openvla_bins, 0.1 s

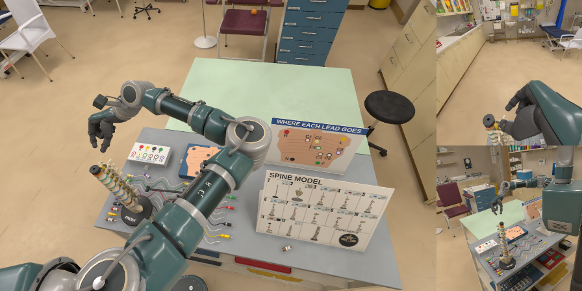R -362 2 665, -28 90 32, -87 -38 31, 8, tips 15 30 125, 15 64 126, 6 43 74, -10 40 66, -21 39 60. Base. Camera 969, -5 -58 -82

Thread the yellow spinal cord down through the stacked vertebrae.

127 136 130 129 130 131 23 128 128 128 128 128 128 128 128 128 128 128 128 128 128 128 128 128 128
